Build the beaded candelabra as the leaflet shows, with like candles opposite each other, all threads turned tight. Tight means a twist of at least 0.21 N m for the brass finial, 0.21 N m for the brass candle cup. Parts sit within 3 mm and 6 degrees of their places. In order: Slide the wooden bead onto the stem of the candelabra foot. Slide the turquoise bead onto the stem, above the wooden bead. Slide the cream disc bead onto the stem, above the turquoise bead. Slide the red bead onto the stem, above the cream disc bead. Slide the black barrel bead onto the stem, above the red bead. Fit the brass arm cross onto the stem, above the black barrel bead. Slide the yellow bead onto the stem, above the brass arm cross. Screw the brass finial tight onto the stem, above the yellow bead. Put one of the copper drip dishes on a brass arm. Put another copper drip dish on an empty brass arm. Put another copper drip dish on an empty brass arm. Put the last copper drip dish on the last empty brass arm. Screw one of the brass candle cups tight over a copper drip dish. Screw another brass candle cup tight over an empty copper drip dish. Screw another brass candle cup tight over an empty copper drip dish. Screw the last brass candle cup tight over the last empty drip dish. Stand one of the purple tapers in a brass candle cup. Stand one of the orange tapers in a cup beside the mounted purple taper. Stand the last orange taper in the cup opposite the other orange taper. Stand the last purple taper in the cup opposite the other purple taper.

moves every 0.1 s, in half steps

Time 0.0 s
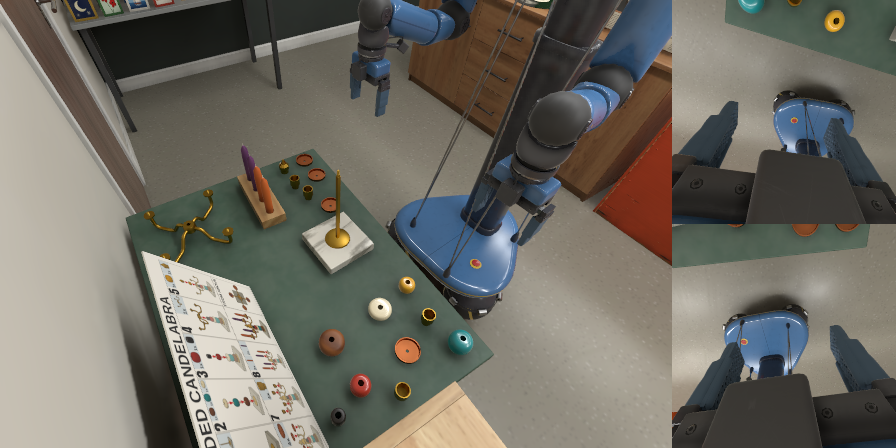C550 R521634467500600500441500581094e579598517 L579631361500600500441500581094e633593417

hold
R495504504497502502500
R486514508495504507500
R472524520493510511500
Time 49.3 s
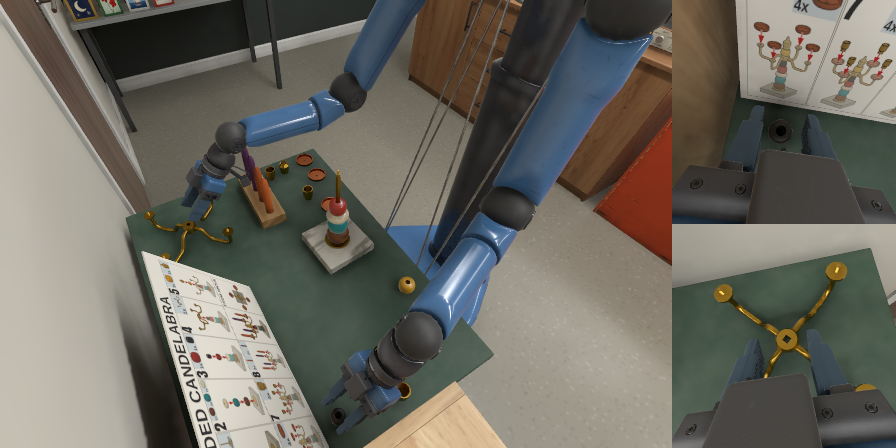C550 R405672403443575465448500585048e508621463 L500682287443574465448500586043e584629369

L500534500
L500538500
L500532500
L500520500
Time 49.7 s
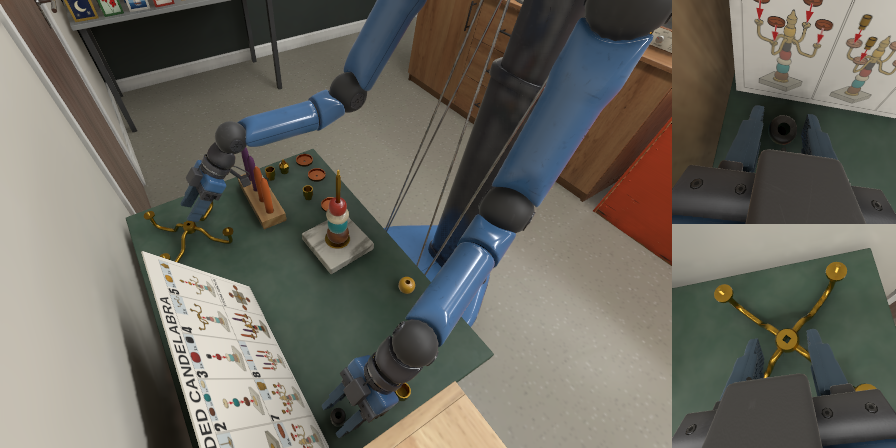C550 R405672403443575465448500585048e508621463 L500689287443574465448500586043e583628368

L501508502
hold
L501500502502500499481
hold
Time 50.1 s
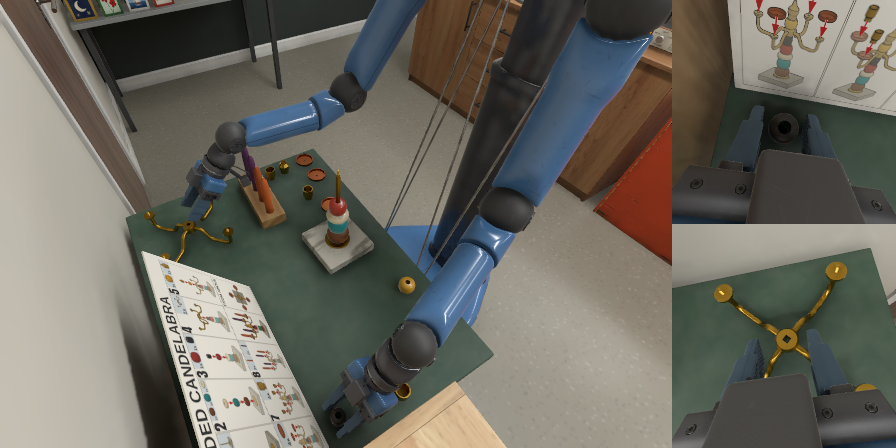C550 R405672403443575465448500585048e508621463 L500691287443574466448500586043e583628367

hold
hold
hold
hold
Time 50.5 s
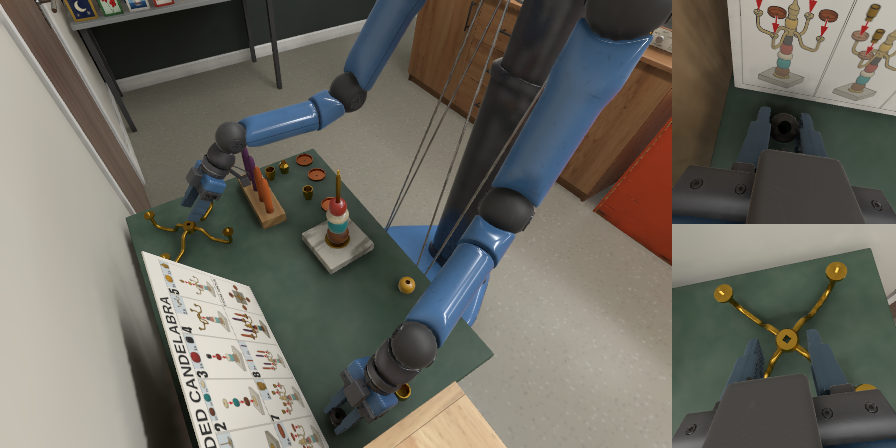C550 R405672403443575465448500585048e508621463 L500691287443575466448500586029e583628367

hold
L500498500500500500492
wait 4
L500490500
L500480503
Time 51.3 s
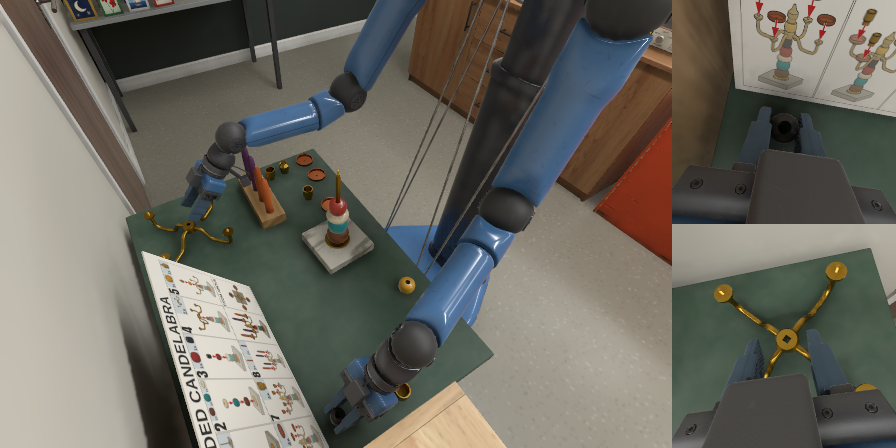C550 R405672403443575465448500585048e508621463 L500689287443575466448500586029e583628367

L499472518498500501500
L500468538498502501500
L500456564
L501444581501502502500
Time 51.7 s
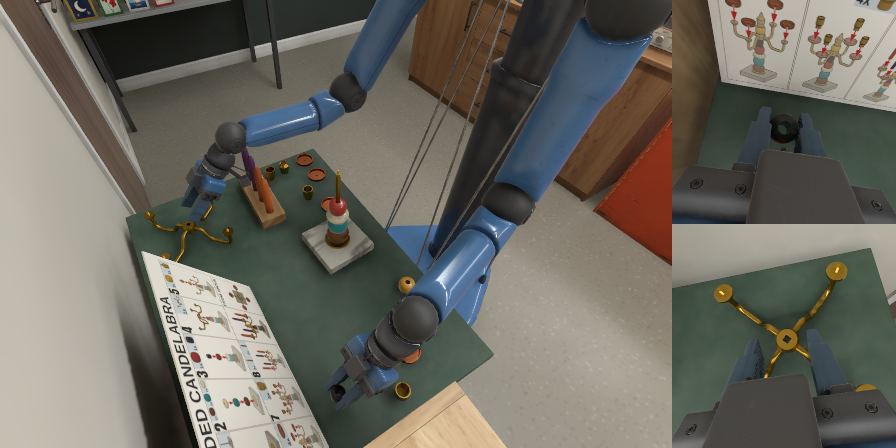C550 R405672403443575465448500585048e508621463 L500681298442574466449500586029e587631374

L500440590501504502500
L498438591
L497438589500502500500
L497436589500502500500
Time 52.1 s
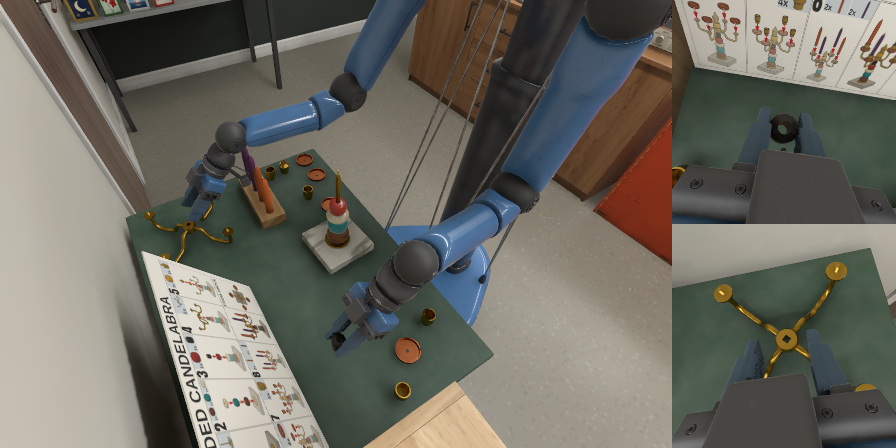C550 R405672403443575465448500585048e508621463 L500667318442574467450500587029e595634386

L497436589500504500500
L497436589502504499500
L497436589502504499500
L497436589500504500500
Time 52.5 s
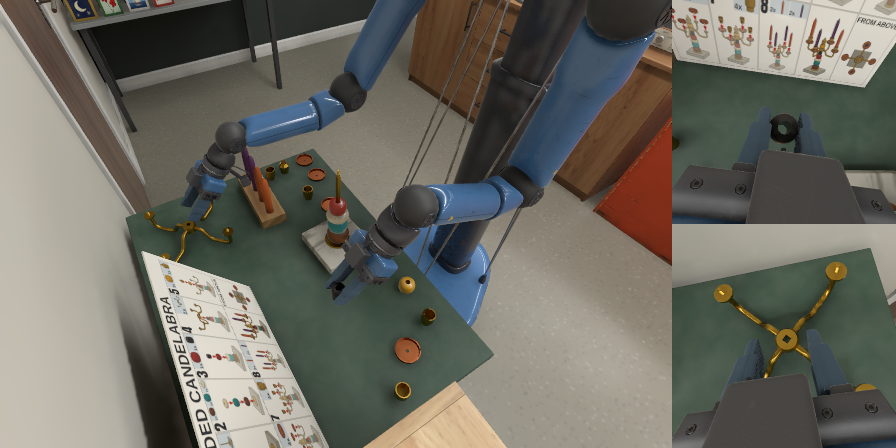C550 R405672403443575465448500585048e508621463 L500653337441574468453500588029e600635391

L497438589500504500500
L495436591500506500500
L496438592500506500500
L498440594503506500500
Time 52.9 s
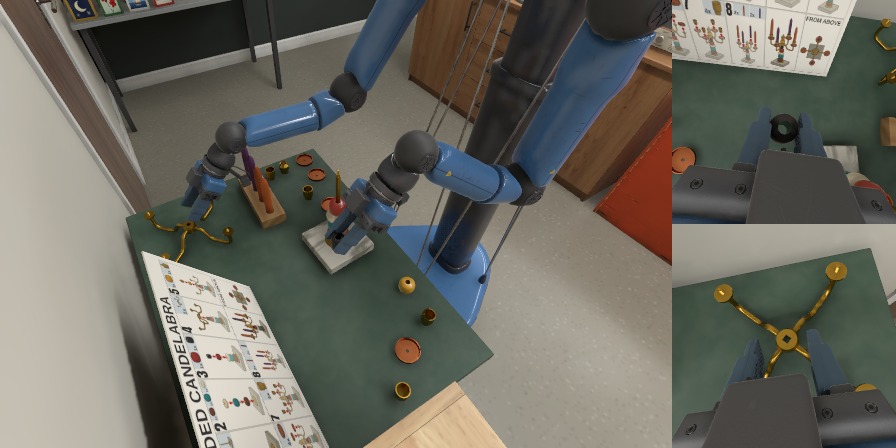C550 R405672403443575465448500585048e508621463 L499639357440574470456500590029e602635393

L498440594503506500500
L498440594500508500500
L496442595500508500500
L496446595502508499500
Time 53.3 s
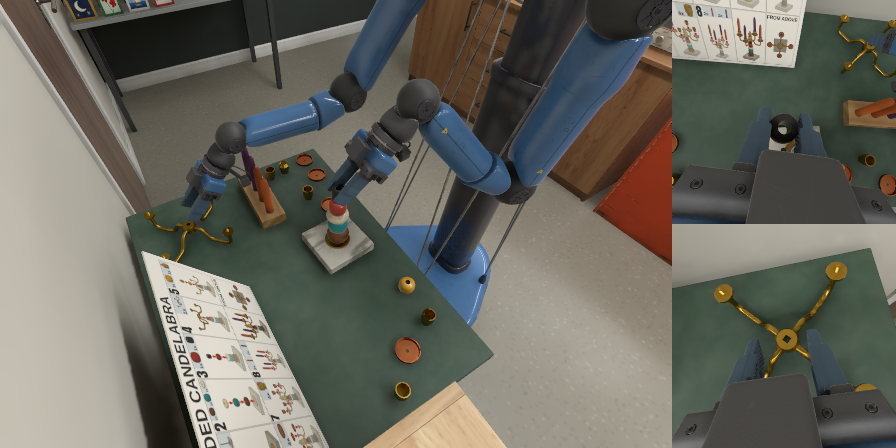C550 R405672403443575465448500585048e508621463 L499626378438574473460500592029e597635394

L497452589502506499500
L498460578500506500500
L498474555500506500500
L499490534
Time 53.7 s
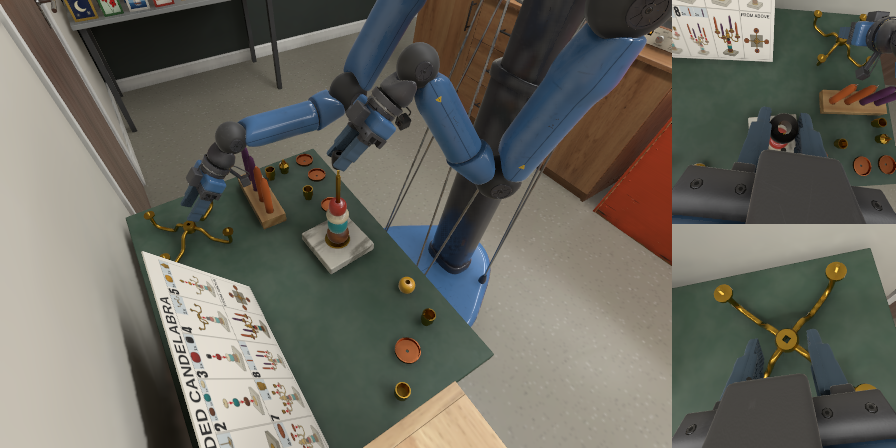C550 R405672403443575465448500585048e508621463 L499619392437574476464500593029e590634397

L500508516
L499518506
L500512500
L500504500
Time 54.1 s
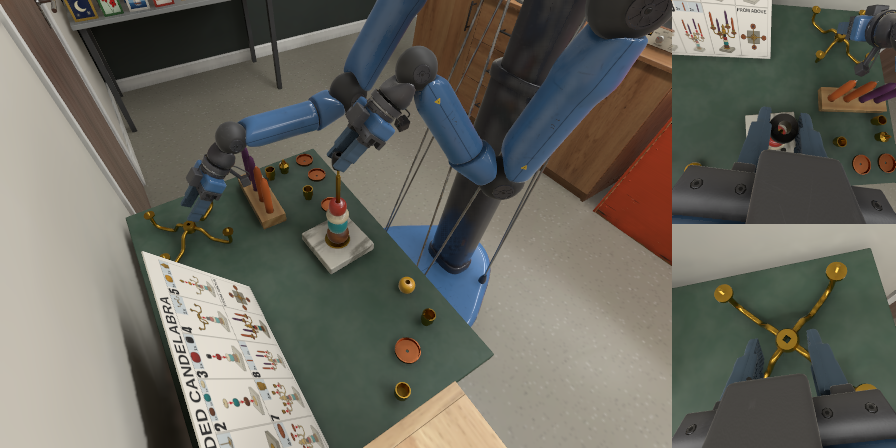C550 R405672403443575465448500585048e508621463 L499621393437574476464500593029e592634397

hold
hold
L500508500
L500518500
L500524500
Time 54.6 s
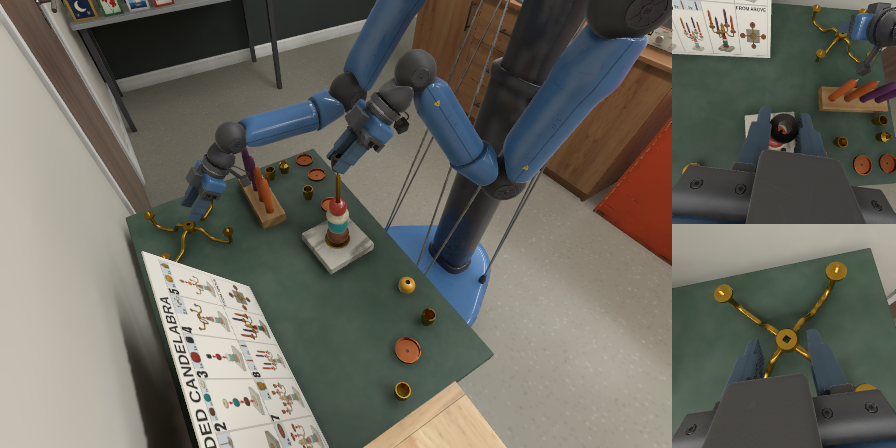C550 R405672403443575465448500585048e508621463 L499624394437574476464500593029e593634397

L500528500
L500536500
L500546500
L501558502
